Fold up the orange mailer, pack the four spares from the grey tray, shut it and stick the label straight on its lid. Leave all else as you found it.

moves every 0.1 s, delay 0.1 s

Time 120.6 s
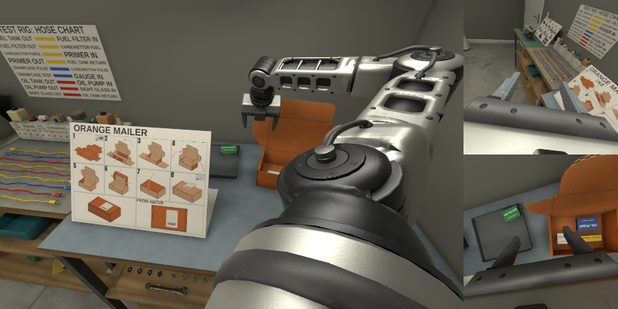C536 R520576398507590544599500485086e576521329 L391540277426534558561499579080e410573199 E438536

R450489511499495500500
R453496518500495500500
R458506526500495501497
R472519533500495501500
R486530537500494500500
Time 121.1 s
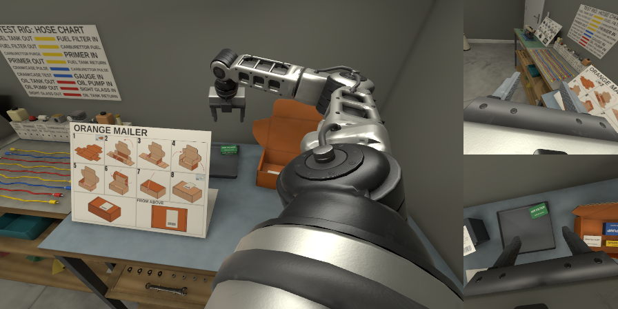C536 R495575408502591542600500495083e556533345 L391540277426534558561499579080e410573199 E438536

R497536538500494500500
R503539537501495500500
R506541535501495500500
R507542533501495500500
R506545528501496500500
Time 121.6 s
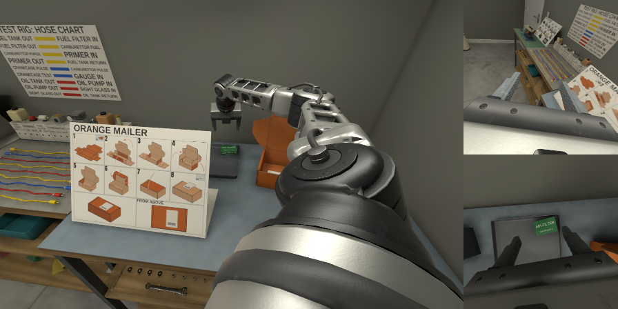C536 R494596428498591542600500505083e543541349 L391540277426534558561499579080e410573199 E438536

R505544522e474515502
R504527513501499500500e484508500
hold
hold
hold
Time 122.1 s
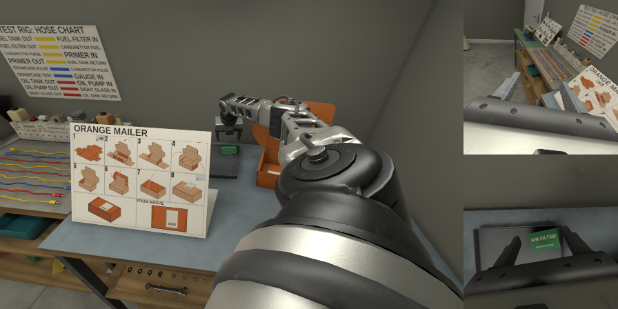C536 R495611435497591542600500508083e532548350 L391541277426534558561499579080e410573199 E438536

hold
hold
R498512499500500500504
R496524499
R496523499500499500500
R499516499
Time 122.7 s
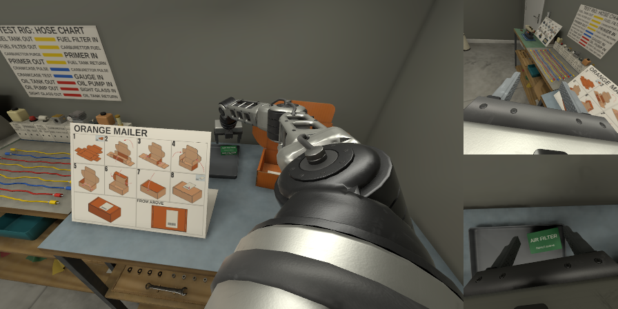C536 R495616435497591542600500508087e530551350 L391541277426534558561499579080e410573199 E438536

R501511500
R500509500500500500497
R498505500
R497502500500500500497
R497500500
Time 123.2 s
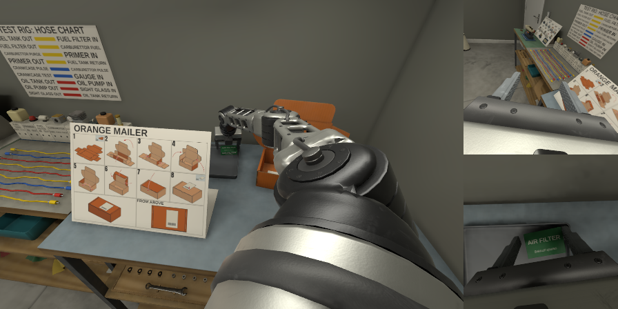C536 R494622435497591542600500509084e528553350 L391541277426534558561499579080e410573199 E438536

R497500500
R498501500
hold
R500500500
hold
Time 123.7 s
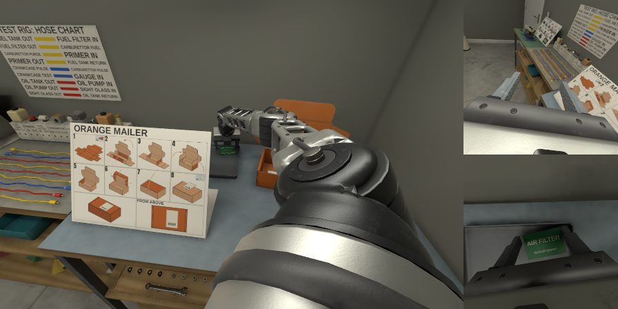C536 R493623435496591542600500509081e526554350 L391540277426534558561499579080e410573199 E438536

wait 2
R501502498
R501504497
R502505497
R501504498
R500503498
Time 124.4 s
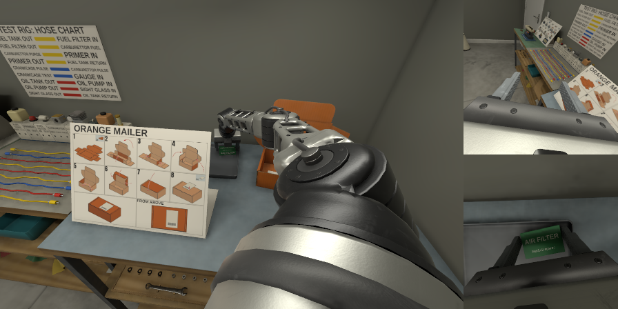C536 R494624434497591542600500509081e528554349 L391541277426534558561499579080e410573199 E438536

R500501499
hold
R500500500500500500488
R500500500
hold
